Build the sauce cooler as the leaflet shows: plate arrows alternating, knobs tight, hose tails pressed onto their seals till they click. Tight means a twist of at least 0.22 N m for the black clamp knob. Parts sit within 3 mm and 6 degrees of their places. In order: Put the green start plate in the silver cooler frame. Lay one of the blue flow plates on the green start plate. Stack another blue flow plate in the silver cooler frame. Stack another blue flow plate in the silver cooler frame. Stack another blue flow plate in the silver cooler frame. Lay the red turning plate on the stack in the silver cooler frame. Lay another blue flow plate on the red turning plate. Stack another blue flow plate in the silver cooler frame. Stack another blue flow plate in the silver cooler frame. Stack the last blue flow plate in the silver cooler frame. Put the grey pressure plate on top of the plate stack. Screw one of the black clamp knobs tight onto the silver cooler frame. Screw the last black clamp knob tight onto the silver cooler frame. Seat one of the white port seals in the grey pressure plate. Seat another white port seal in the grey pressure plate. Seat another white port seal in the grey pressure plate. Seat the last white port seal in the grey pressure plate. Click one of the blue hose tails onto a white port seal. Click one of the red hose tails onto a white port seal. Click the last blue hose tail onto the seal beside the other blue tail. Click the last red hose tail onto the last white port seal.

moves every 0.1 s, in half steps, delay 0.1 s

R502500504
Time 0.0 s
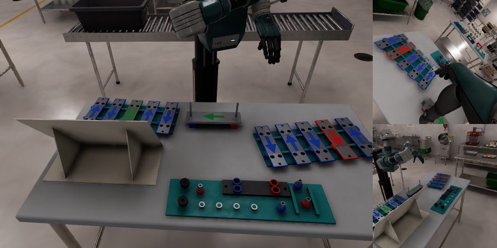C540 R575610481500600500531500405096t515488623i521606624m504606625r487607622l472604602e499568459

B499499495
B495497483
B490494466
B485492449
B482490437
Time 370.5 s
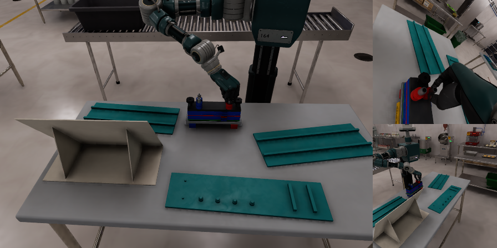C540 R538648459507600495581492442001t516535624i516558625m507545563r490543556l478542551e462581532

hold
R504496501
hold
hold
R504494501t502524490i505476489
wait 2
R504496501
R504498501t501518493i503482492
Rt500506498i501494498
Rt500499500i500501500
Rt500499500i500501500
Rt500499500i500502500
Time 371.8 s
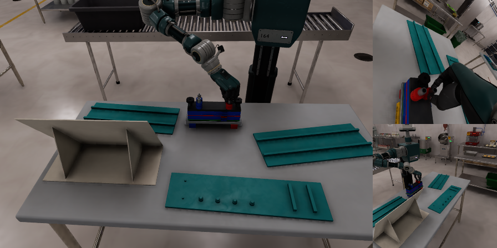C540 R538648459507600495581492442003t515533624i516558625m507545563r490543556l478542551e462581532

Rt500499500i499502500
Rt500496500i499506500m500500502r500499501l500499501
Rt500493500i499507500m500500504r500500503
Rt500495500m500499504r500499504l501498505
Ri500503500m500497505r500497504l501499503
Rm500499505r500498506l501499506
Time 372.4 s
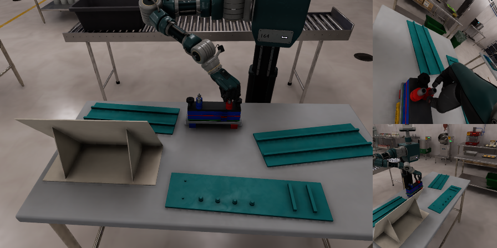C540 R539648458507600495581492442014t515526625i515566625m507544567r490542559l478540553e462581532

Rm500500503
R503498502m500500502l500499504
R503484502m500500502r500500502
R503464500l500500501
R504444498m500500502
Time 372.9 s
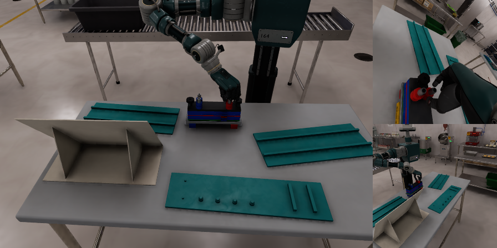C540 R538647459507600495581492442014t515526625i515568625m507543572r490540565l479539559e462581532

R506430492500502500500t500498500i500503500m499501502
R515420474502506501500t500492500i500508500
R527418453503510502500t500487500i500513500e499464446
R537430430503514502500t500484500i500516500
R542444414502516504500t500482500i500517500
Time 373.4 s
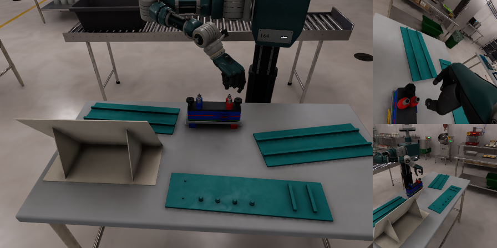C540 R541629454506600496579492439026t515519625i515575626m506544574r490540566l479539560e463576528

R548460406502518504500t500482500i500517500
R550470404502520504500t500482499i500517499
R551480403503520502500t500486498i500513498
R550484404502520504500
R546492409500518503500
